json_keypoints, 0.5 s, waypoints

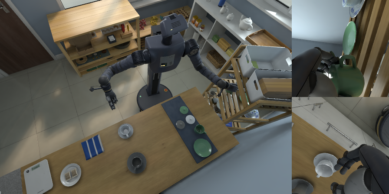R 357 -512 203, 94 14 -32, -32 -5 -95, 24, tips 15 28 124, 24 67 126, 6 66 126, -10 41 66, -22 39 59. L 393 605 36, -35 52 -78, -69 -71 -17, 65, tips 14 -7 124, 21 -85 126, 3 -88 126, -12 -86 122, -27 -89 109. Base. Camera 822 -390 1201, -43 13 -89, 27 96 1
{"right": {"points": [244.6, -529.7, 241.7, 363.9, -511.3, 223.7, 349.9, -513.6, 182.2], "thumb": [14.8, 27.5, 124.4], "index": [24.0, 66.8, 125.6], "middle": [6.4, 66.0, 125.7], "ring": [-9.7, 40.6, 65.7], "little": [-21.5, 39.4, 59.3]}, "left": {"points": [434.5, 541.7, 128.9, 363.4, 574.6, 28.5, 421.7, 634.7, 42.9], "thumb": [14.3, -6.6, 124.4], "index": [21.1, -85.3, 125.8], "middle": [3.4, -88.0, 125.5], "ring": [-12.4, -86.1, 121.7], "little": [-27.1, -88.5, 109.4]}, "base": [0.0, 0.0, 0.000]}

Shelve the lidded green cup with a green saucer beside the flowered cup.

{"right": {"points": [244.5, -530.1, 241.5, 363.8, -511.8, 223.5, 349.7, -514.0, 181.9], "thumb": [14.8, 27.9, 123.9], "index": [24.0, 67.2, 125.2], "ring": [-9.8, 40.6, 65.8], "little": [-21.2, 39.3, 58.7]}, "left": {"points": [532.1, 654.6, 123.8, 466.4, 693.4, 24.8, 514.7, 742.8, 36.9], "thumb": [14.3, -27.6, 122.4], "index": [20.6, -73.9, 125.3], "middle": [3.2, -81.9, 124.4], "ring": [-11.9, -82.5, 121.6], "little": [-27.2, -89.6, 109.4]}, "base": [-0.1, 0.0, 0.000]}
